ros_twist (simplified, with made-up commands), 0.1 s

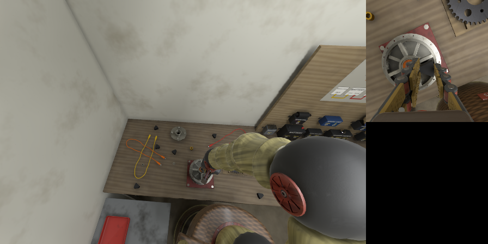R 325 166 139, 14 -2 -99, -11 -99 1, 27. Base. Camera 42 218 975, 53 20 -82, 35 -94 0

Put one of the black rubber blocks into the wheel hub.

twist: {linear: {x: 0.000, y: 0.004, z: -0.036}, angular: {x: 0.00, y: 0.00, z: 0.00}}
gripper: {position: 0.000}
cmd_vel: {linear: {x: 0.000, y: 0.000}, angular: {z: 0.00}}
